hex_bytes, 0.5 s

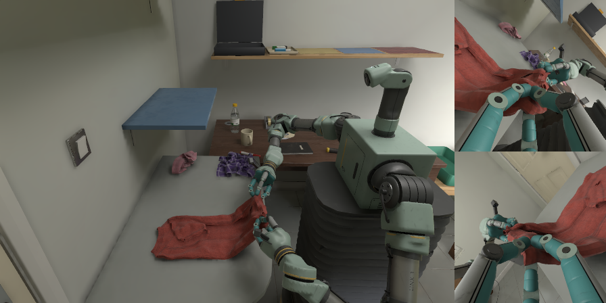R 103 627 803, -40 11 -91, -19 96 20, 3, tips 0 -8 147, 9 4 148, -8 6 148. L 104 627 653, -29 12 95, 22 -96 18, 1, tips 0 6 147, 7 -1 148, -10 -9 148. Base. Camera 1543, -1 48 88, 100 2 0

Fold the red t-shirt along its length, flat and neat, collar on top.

AD471590275A83ABFBC50800800800800800800800800800AF18D88A5899829417BF8800800800800800800800800800800800800
